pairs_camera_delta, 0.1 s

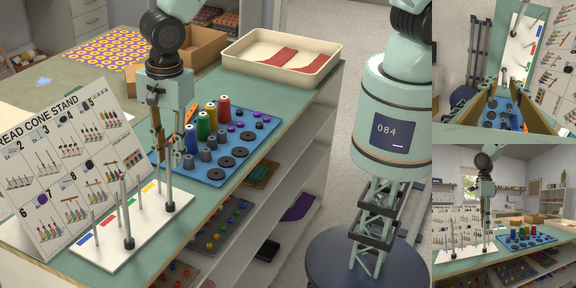R -122 29 1326, -1 84 55, -89 -25 38, 35. Base. Camera 931, 1 -84 -54

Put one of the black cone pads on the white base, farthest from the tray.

position x=+15 y=-14 z=+26 rotation rx=+0.0 ry=-5.0 rz=-3.2 grip=+33 | base forward=+0 left=+0 turn_left=+0.0
